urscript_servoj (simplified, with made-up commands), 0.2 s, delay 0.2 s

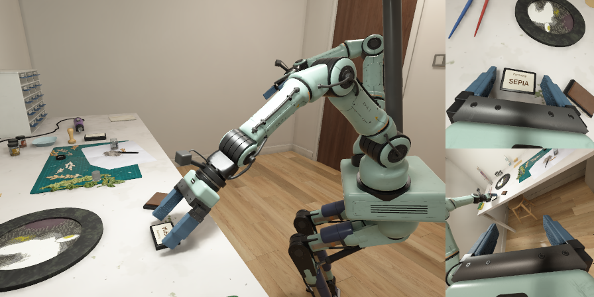R joints -7 -14 -5 117 51 51 107, 315 -89 236, 39 80 -44, 71 -57 -41, 94. L joints 29 24 -22 80 36 9 145, 386 671 27, 52 52 -68, 70 -71 0, 94. Torso joints 151. Camera 111 1070 351, 34 -89 -31, -93 -36 2
right: servoj([-0.1142, -0.2362, -0.0818, 2.0395, 0.8904, 0.8931, 1.8733])
right: rq_move(0)
left: servoj([0.5000, 0.4218, -0.3763, 1.3987, 0.6231, 0.1528, 2.5375])
left: rq_move(0)
set_torso([0.151])

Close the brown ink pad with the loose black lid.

left: servoj([0.5173, 0.4378, -0.3585, 1.3849, 0.6311, 0.1468, 2.5289])
